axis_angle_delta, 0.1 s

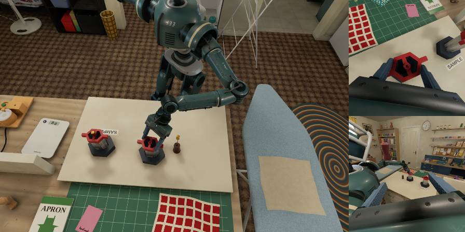R 288 -261 515, 27 96 -12, 94 -24 24, 110. L 534 410 168, 58 6 -81, 9 -100 -1, 71. Base. Camera 716 764 980, -37 -40 -84, -76 65 2

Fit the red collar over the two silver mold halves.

right position: 0.0 0.0 0.0
left position: 0.0 0.0 -0.2; rotation: -0.66 0.75 0.00 0.3; gripper: 8.6
base: 0.0 0.0 0.0
